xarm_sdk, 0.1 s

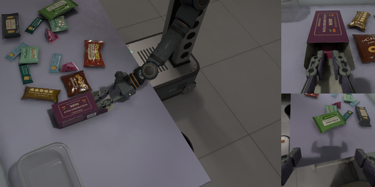R 498 -312 159, 27 74 -61, 96 -24 13, 106. L 614 461 22, 91 -1 -42, -1 -100 0, 18. Camera 853 1053 1049, -33 -46 -83, -88 45 10
right.set_servo_cartesian([498.1, -311.8, 158.7, 167.8, -51.1, 85.7])
right.set_gripper_position(849)
left.set_servo_cartesian([613.6, 460.6, 21.5, 179.6, -65.2, -0.1])
left.set_gripper_position(141)

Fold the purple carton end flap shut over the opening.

right.set_servo_cartesian([497.8, -311.7, 158.8, 167.7, -51.2, 85.8])
left.set_servo_cartesian([627.3, 460.3, 20.9, 179.6, -65.0, -0.1])
